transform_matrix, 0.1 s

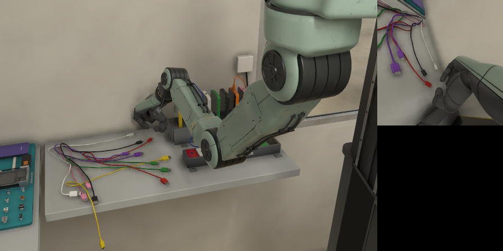R 383 -668 883, -13 -20 -97, 84 -55 0, 10, tips 22 35 129, 24 77 130, 8 52 90, -14 48 80. Camera 285 672 1612, -2 -88 -47, -100 2 -1
matrix: 0.532 0.837 -0.129 0.383 0.813 -0.547 -0.200 -0.668 -0.238 0.002 -0.971 0.883; gripper: 0.010; thumb: 0.022 0.035 0.129; index: 0.024 0.077 0.130; middle: 0.008 0.052 0.090; ring: -0.014 0.048 0.080

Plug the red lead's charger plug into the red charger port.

matrix: 0.524 0.842 -0.127 0.384 0.818 -0.540 -0.201 -0.666 -0.238 0.002 -0.971 0.880; thumb: 0.023 0.035 0.128; index: 0.024 0.078 0.130
